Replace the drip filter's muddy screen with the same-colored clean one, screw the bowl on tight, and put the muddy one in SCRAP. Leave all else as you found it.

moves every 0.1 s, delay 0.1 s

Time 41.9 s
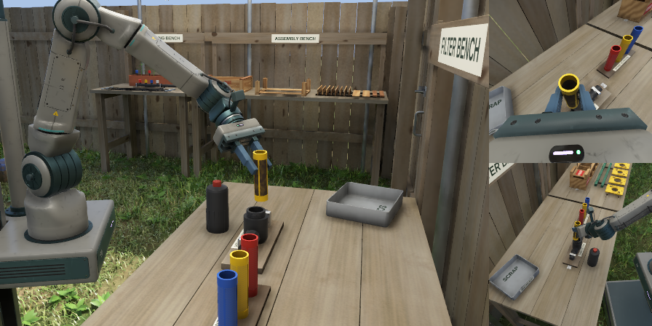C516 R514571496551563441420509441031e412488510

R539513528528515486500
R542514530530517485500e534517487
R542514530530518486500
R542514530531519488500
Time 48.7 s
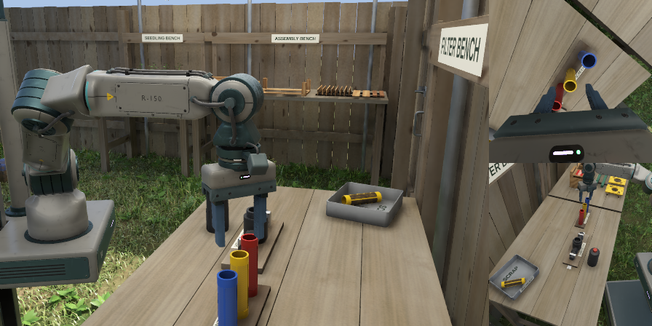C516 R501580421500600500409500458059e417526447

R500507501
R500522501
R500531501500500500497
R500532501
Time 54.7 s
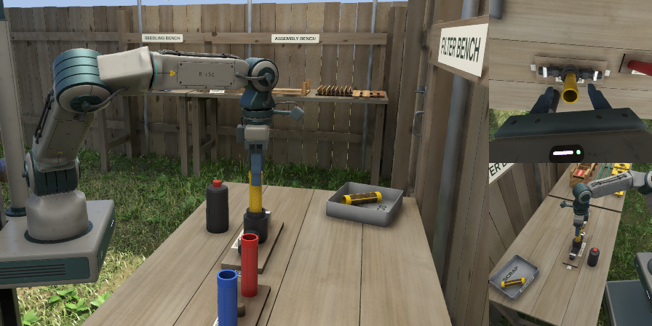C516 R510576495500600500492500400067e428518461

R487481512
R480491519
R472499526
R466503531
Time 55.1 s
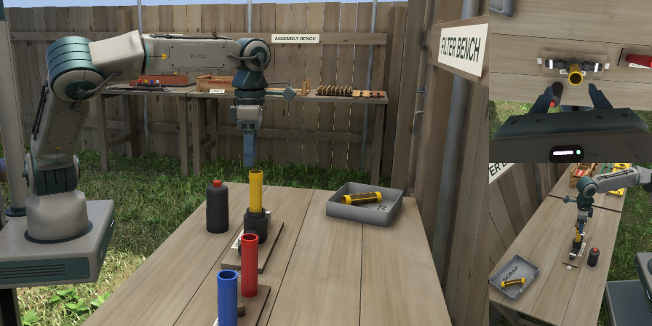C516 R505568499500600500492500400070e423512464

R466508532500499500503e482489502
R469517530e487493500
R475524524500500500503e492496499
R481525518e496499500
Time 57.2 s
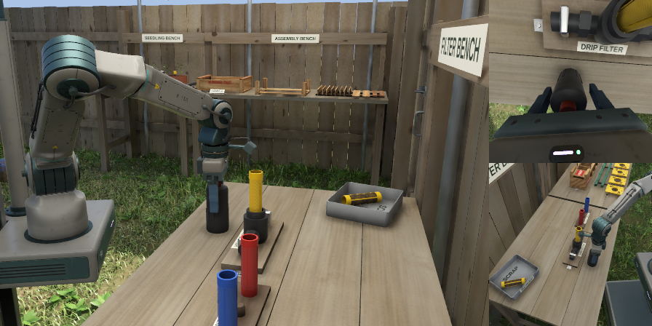C516 R485603518500600500492500400058e422513462

R500500500500500500490
R500500500501500500490
R500500500501500500490
hold
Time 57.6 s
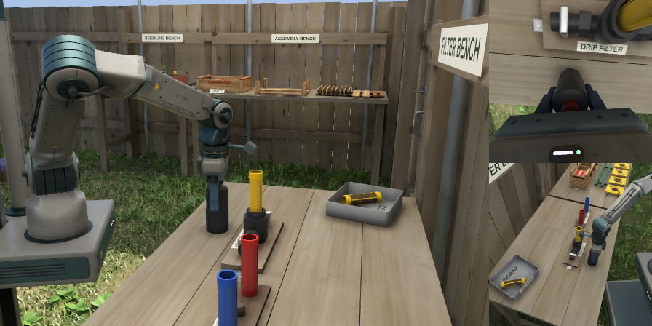C516 R485603517500600500492500400055e422513462

hold
R500484500
R500467500500500500500
R500455498
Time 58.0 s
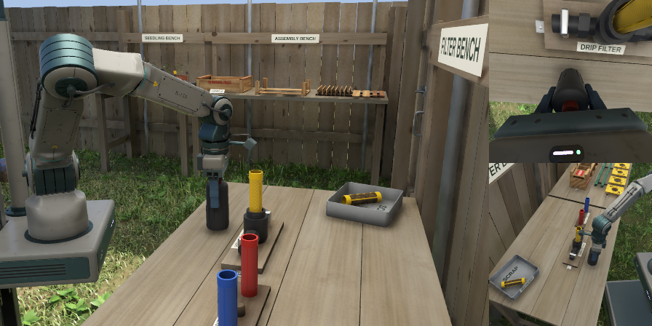C516 R485598517500600500492500400055e421512462

R502451497
R505449495
R507449493
R508449492
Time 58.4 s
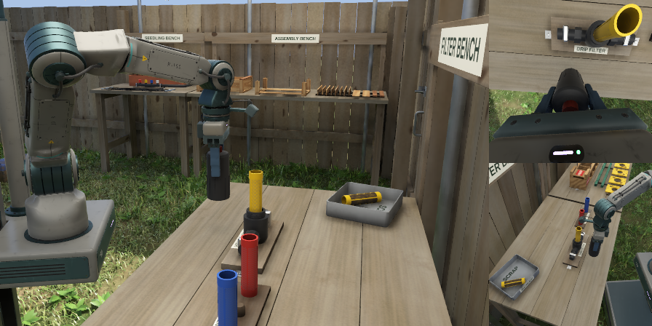C516 R486577516500600500492500400055e415507465

R507451492
R508456492
R511463490
R516475484
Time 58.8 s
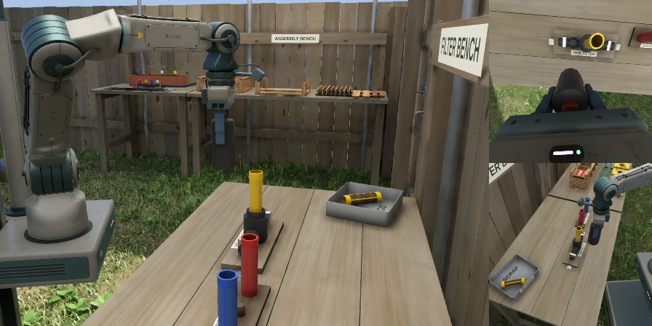C516 R490557512500600500492500400055e413504468

R522486477
R529496472e522514494
R532503469
R530506472
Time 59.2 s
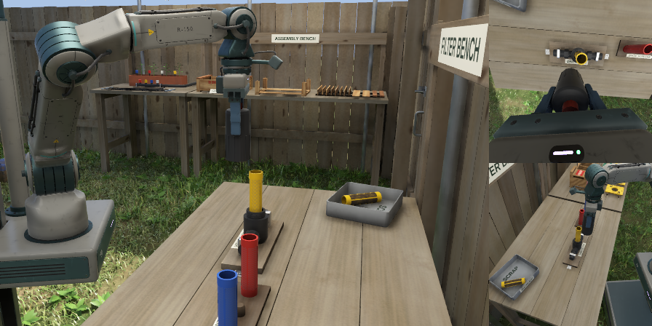C516 R500552503500600500492500400055e419506468

R523504477
R513502488
R504501495
hold
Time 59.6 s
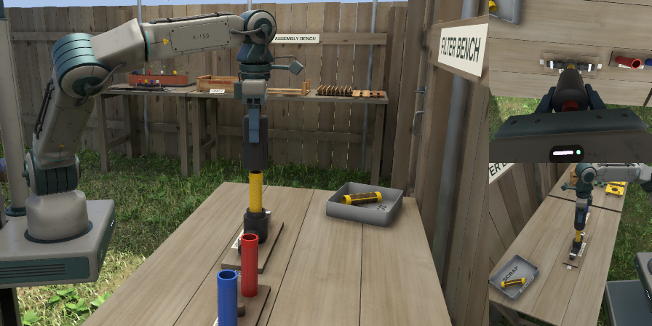C516 R509554495500600500492500400055e426512466

hold
R501513501
R502528501
R501538500
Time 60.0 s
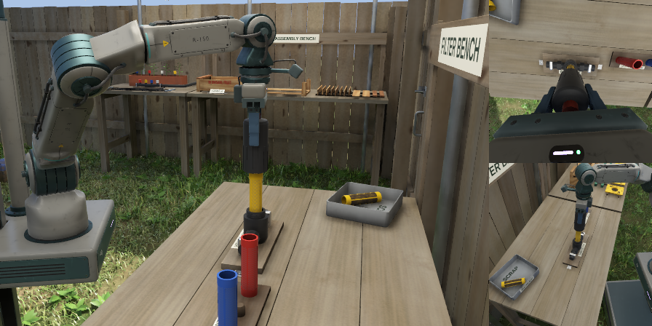C516 R509558495500600500492500400055e426512466

R500540500
R500539500e503513488
R501536500
R500527500
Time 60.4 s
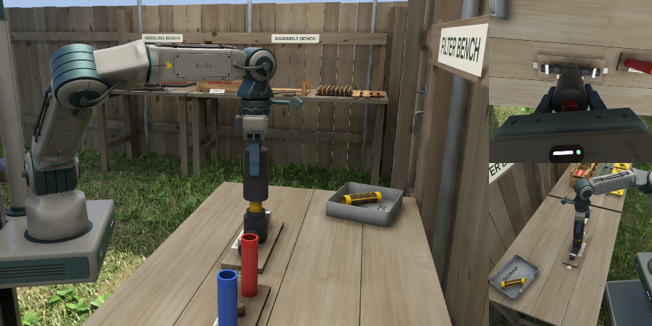C516 R509574495500600500492500400055e427516461

R499517501
R500507501
R500502499500504500500
R500501499502523500500
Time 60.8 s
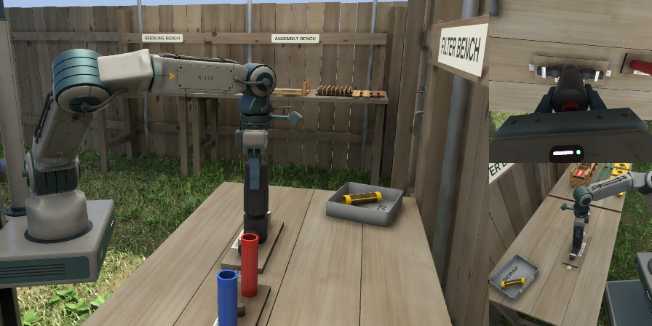C516 R509581495500600498492498400056e428519460

R500501499502543501500
R500501499502553501500e496487512
R500501499502555501500
R500502499502556500500
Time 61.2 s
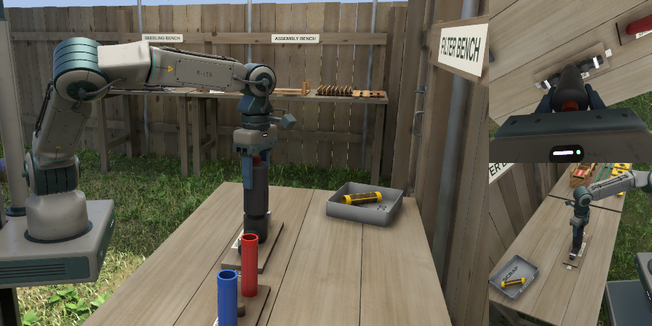C516 R509581495500600498436499423055e426514464

R500502499502556500500
R500502499502556500500e496487515
R500502499502556500500
R500502499502556500500
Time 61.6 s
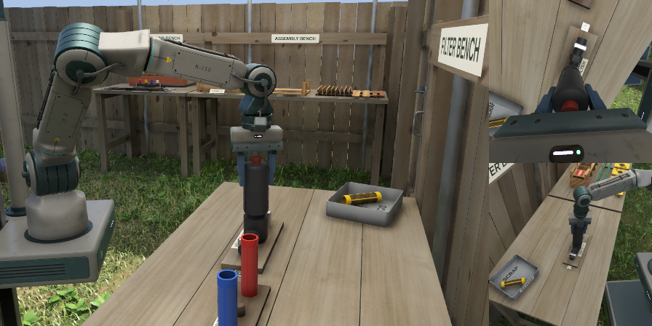C516 R509581495500600498400500493055e425507472

R499502499502556500500
R499502499502556500500e498491515
R499502499502556501500
R499502500501556501500
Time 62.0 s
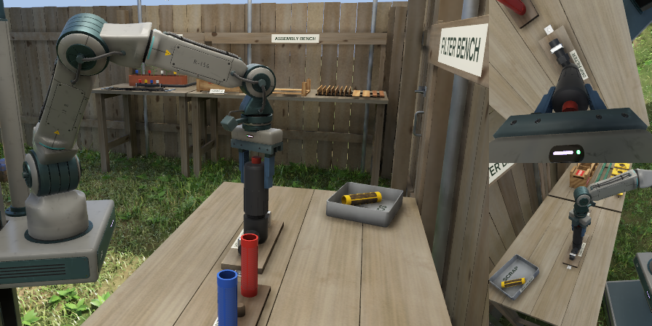C516 R509581495500600499427501568055e424502480

R499503500501556501500
R498503500502556501500e500494513
R498503500502556501500
R498503500502556501500
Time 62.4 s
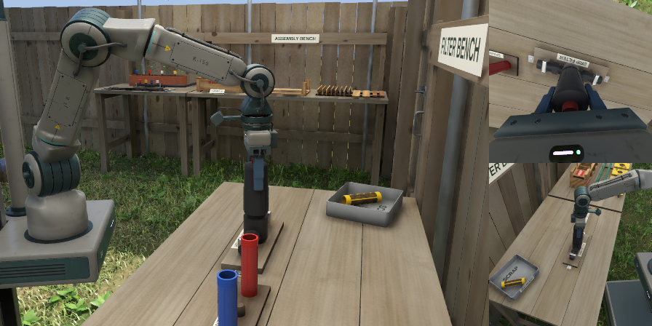C516 R509580495501600498499502600055e424499487

R498503501502556501500e501497511
R498503501502556501500
R498503501502555501500
R498503501502555501500
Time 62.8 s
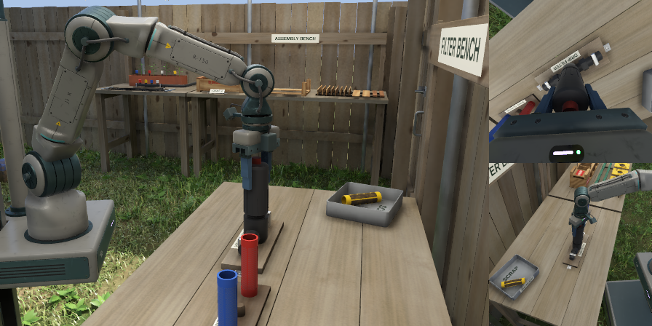C516 R509580494500600498572501569055e424497493

R499503502502556500500e501498508
R499503502502556500500
R499503502502556500500
R499503502502556500500
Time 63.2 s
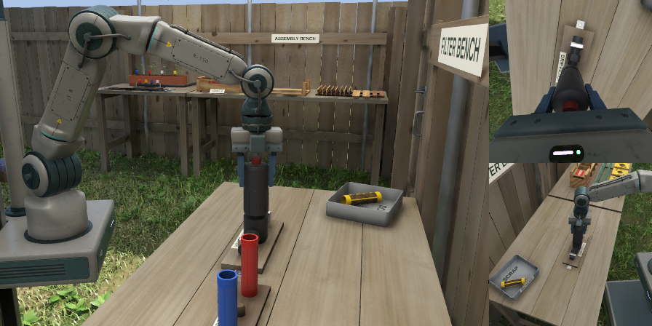C516 R509580494500600498600500495055e425496498

R499503502502556500500
R499503502502556500500
R500503502502555500500e501499506
R500503501502555500500
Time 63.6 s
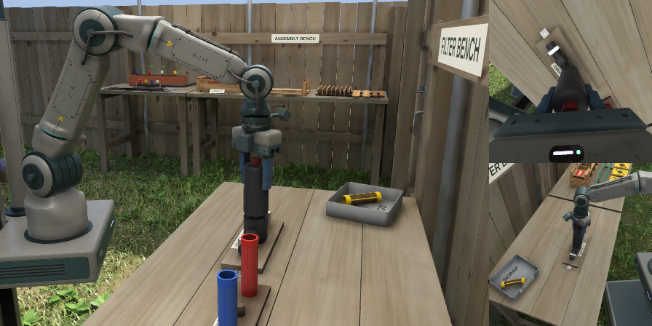C516 R509580494500600499565499424055e425495503

R500503501502553500500
R500503501501540500500
R500503501501526500500
R500504501501519500500e505500519
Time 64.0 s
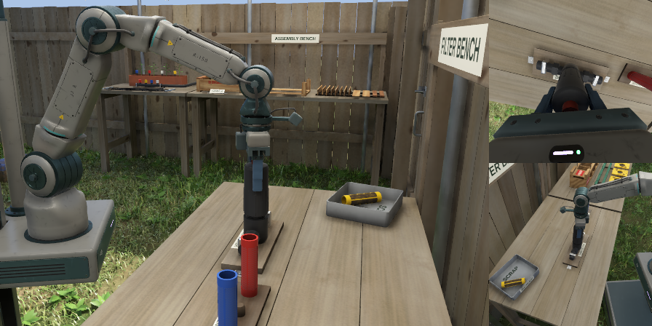C516 R508580494500600499506499400055e426495506

R500505501501517500500e509501534
R500505501501517501500e511504540
R500506501501517501500e513507541
R500505501501514500500e511508535
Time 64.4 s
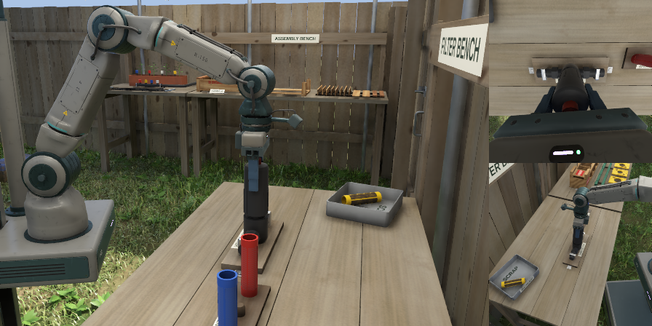C516 R508580494500600499480499402055e428495517

Re507506520
R500505501501502500500
hold
hold
